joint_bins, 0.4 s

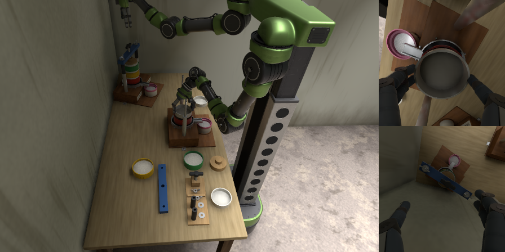R joints 32 65 60 -23 -92 -150, 661 -642 514, 0 0 -100, -34 94 0, 124, tips 0 -71 146, 12 70 147, -12 70 147. L joints -68 11 97 -41 -101 -105, 321 -174 177, 0 0 -100, 95 30 0, 95, tips 0 57 145, 12 -55 146, -12 -55 146. Torso joints 649. Base. Camera 454 1000 1135, -11 -73 -68, -99 10 6

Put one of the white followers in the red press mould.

128 128 128 128 128 128 250 128 128 128 128 128 128 128 128 128 128 127 122 129 134 133 162 128 128 128 128 128 128 128 128 128 128 128 128 128
